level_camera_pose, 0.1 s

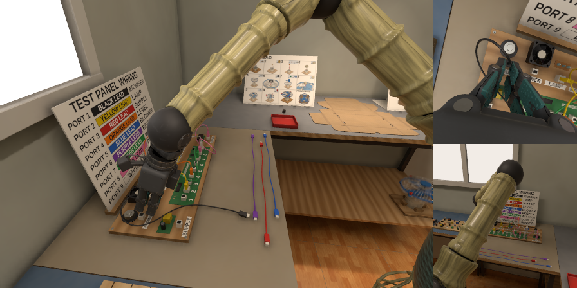R -170 408 389, -35 93 5, 13 0 99, 11. Camera 462, 0 51 86, 100 0 0
R457602347465593505513500599011

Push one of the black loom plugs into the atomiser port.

R457602347465593505513500599000
